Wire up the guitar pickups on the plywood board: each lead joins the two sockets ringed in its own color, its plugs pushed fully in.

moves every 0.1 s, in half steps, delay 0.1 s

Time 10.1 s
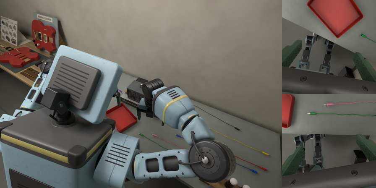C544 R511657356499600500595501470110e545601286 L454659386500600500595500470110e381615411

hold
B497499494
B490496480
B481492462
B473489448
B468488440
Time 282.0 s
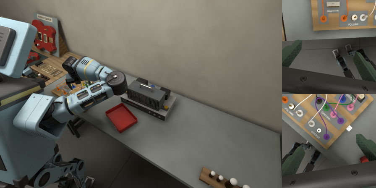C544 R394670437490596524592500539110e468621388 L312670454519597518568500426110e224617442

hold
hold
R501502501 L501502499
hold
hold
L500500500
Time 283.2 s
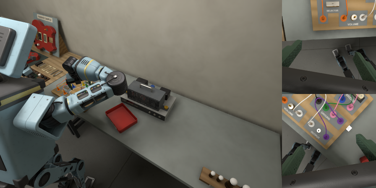C544 R394670437490596524592500539110e468621388 L312670454519597518568500426110e224617442

done
